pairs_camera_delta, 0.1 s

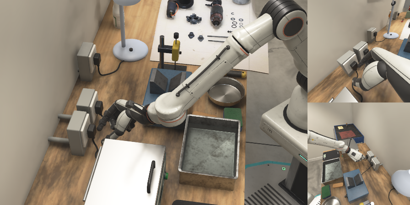R -166 108 1533, -64 69 33, -27 -61 75, 26, tips 22 39 176, 22 111 180, 7 62 105, -14 57 94, -31 56 84. Camera 1245, 0 -72 -69

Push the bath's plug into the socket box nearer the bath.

position x=+0 y=+0 z=-1 rotation rx=+0.0 ry=-0.1 rz=+0.1 grip=-6 thumb thumb_x=+0 thumb_y=+0 thumb_z=+0 index index_x=+0 index_y=-14 index_z=-2 middle middle_x=+0 middle_y=+0 middle_z=+0 ring ring_x=+0 ring_y=+0 ring_z=+0 little little_x=+0 little_y=+0 little_z=+0
